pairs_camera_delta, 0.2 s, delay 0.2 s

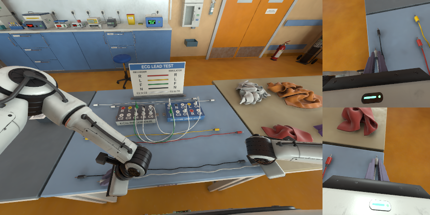R 465 253 480, 64 50 59, 8 71 -70, 11. L -229 297 437, -64 57 51, -7 -71 70, 11. Base. Head -4 46. Camera 537, 0 -70 -72

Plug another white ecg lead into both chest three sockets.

R: position x=-64 y=-35 z=-2 rotation rx=+3.9 ry=-4.8 rz=+5.3 grip=-11 | L: position x=-56 y=-35 z=-2 rotation rx=+5.3 ry=+4.1 rz=-5.4 grip=-11
